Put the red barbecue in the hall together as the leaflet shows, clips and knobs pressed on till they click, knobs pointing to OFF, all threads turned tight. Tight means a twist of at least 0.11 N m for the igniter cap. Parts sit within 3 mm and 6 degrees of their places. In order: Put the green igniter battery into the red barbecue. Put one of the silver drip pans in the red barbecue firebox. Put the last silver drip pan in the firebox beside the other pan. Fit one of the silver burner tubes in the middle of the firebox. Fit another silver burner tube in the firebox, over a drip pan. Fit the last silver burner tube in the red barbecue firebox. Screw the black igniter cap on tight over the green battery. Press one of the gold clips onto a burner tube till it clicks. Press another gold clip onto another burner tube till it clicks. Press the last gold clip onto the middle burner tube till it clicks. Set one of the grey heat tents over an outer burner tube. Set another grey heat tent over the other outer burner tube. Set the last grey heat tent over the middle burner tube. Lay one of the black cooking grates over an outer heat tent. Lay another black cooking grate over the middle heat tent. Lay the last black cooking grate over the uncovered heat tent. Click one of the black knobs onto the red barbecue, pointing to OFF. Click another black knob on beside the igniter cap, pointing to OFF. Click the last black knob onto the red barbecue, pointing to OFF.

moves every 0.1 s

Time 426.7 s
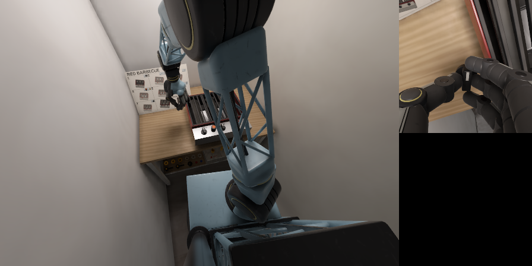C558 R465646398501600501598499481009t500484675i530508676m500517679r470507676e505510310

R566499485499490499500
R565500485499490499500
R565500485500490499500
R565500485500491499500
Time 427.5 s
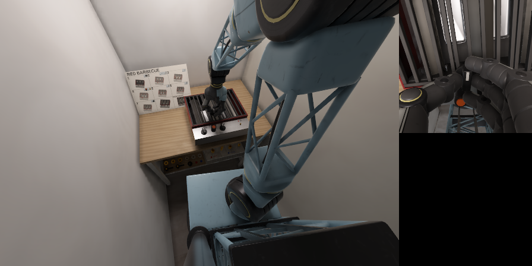C558 R519646385501600501600499508009t500484675i530508676m500517679r470507676e531501297

R565500485500492499500
R565501486500493499500
R563503485500494499500
R557510487499495499500
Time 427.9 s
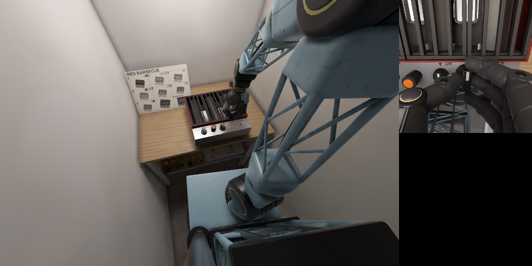C557 R549646379501600502598499520009t500484675i530508676m500517679r470507676e539499293

R548519489499496499500
R530523494
R514522497500499499500
R504513499
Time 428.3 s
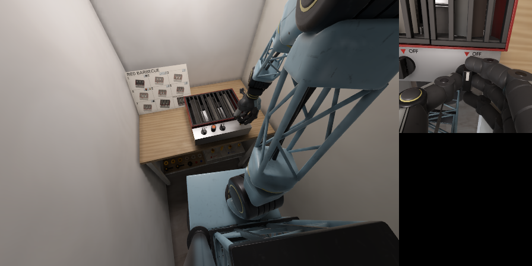C558 R563655375501600501597499524009t500484675i530508676m500517679r470507676e540500299

R501505500
hold
hold
R499500500500500499500m500487495r500499500
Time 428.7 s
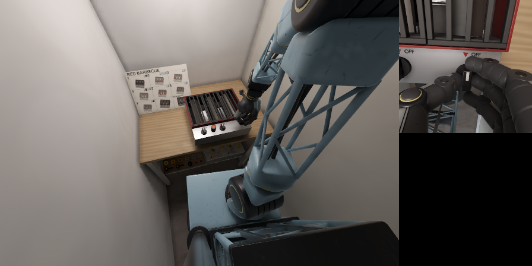C557 R563656375502600501597498524009t500484675i530508676m500517679r470507676e540501301

R498501499500499497500
R498502499501498495500
R498504500501498495500
R499505500
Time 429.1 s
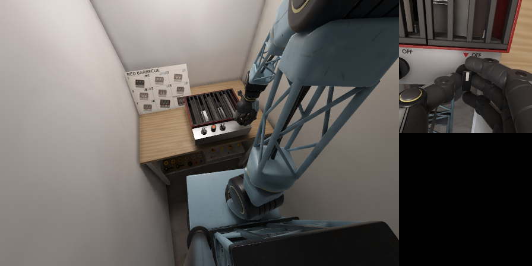C557 R563657375507600502596493526009t500484675i530508676m500517678r470506675e539501300

R500506500
R500506500
R500506500
R501506500
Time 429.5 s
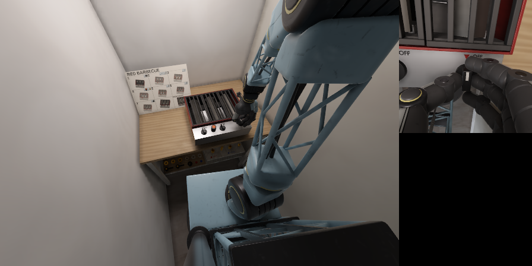C557 R562659375507600502596492526009t500484675i530508676m500517678r470506675e538501303

R501506500
R500506499
R500506500
R500506500
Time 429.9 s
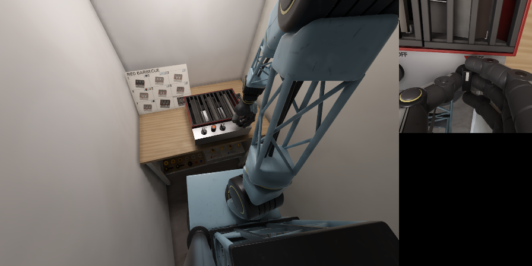C557 R562661375507600502596492526009t500484675i530508676m500517678r470506675e537502305

R500507500
hold
R500500500t500512495i500499500m500489497
hold
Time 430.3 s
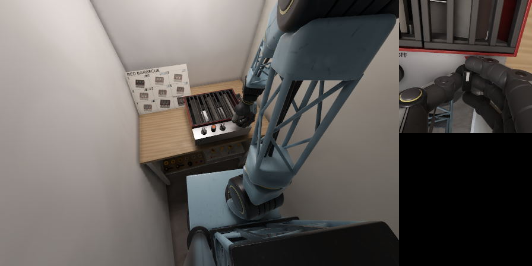C557 R562662375507600502596492526009t500484675i530508676m500517678r470506675e537502305

hold
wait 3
R501498500
R501497500
R501497500
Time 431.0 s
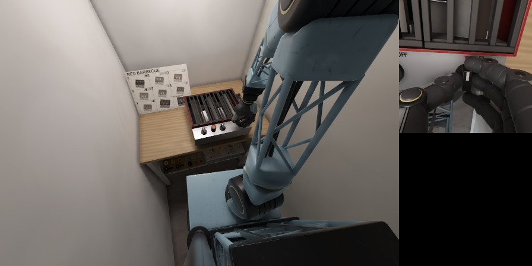C558 R562661375507600502596492526010t500484675i530507676m500517679r470506675e537502304

hold
hold
R500500500
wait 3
Rt500506498m500492498
Rt500501500m500499500
Rt500499500i500501500m500501500r500501500
hold
Rt500499500i500502500m500501500r500502500
Rt500499500i500502500m500501500r500502500
Rt500495499i500505500m500504499r500505500
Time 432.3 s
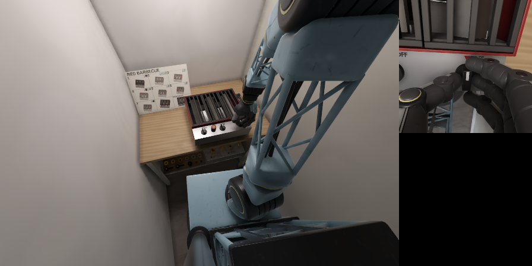C557 R562661375507600502596492526014t500482676i530509675m500519679r470508675e537502304

Rt500491500i500512501m500506499r500512501
Rt500489500i500515502m500509499r500516502
Rt500488501i500516502m500510500r500517502
Rt500487501i500515502m500510500r500515502
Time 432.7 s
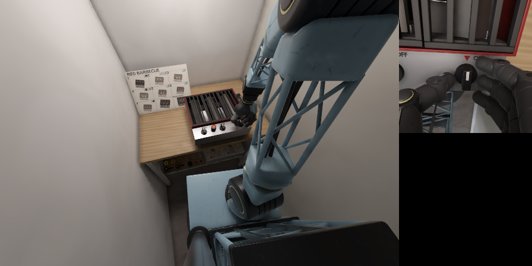C557 R562661375507600502596492526035t500471676i530525677m500529678r470526677e537502304

Rt500487500i500514501m500511500r500514501
Rt500487500i500513501m500511500r500513501
Rt500488500i500513500m500511500r500512500
Rt500491500i500510500m500509500r500510500
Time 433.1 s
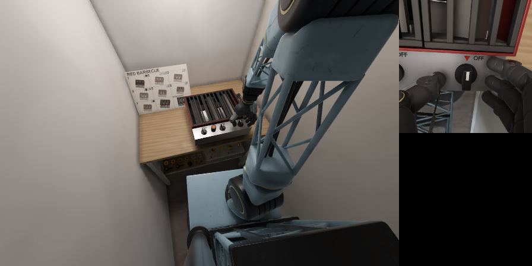C557 R562661375507600502596492526062t500456676i530541678m500542678r470541678e537502304

Rm500505500
hold
hold
R500496500
R500488500
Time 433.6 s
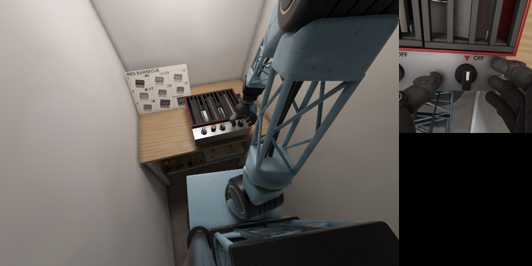C558 R562661375507600502596492526069t500453676i530545678m500545678r470545678e537502304

R501476500
R503463501500500501500
R508453505
R517448510499500502500
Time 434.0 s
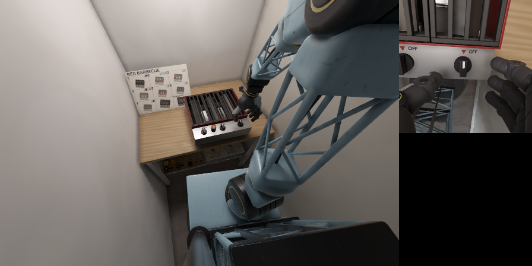C557 R564647376507600503596493526069t500453676i530545678m500545678r470545678e541499292

R528451518499500502500
R540462526498500503500
R547477529498500504500
R547492530498500504500
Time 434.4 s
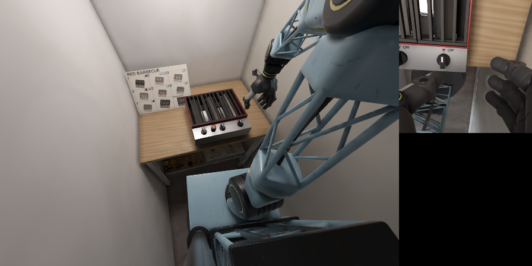C557 R578631385502600501596498526069t500453676i530545678m500545678r470545678e544499292

R540503525
R525512515500500501500
R511514507
R504509501
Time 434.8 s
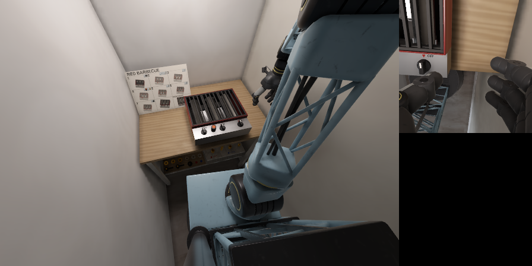C558 R589634392499600500596501527069t500453676i530545678m500545678r470545678e544502306

R501503500
hold
hold
hold
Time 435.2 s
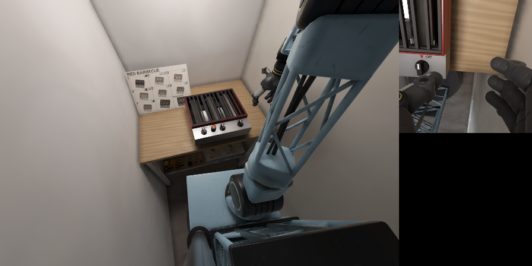C557 R590635392500600501596500527069t500453676i530545678m500545678r470545678e544502306

hold
hold
hold
hold
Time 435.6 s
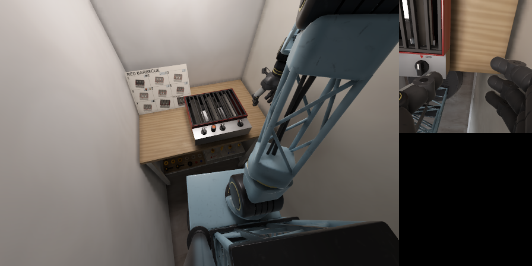C558 R590635392500600501596500527069t500453676i530545678m500545678r470545678e544502306

hold
hold
hold
hold
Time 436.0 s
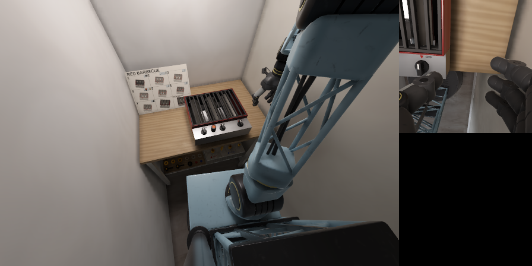C557 R590635392500600501596500527069t500453676i530545678m500545678r470545678e544502306

done
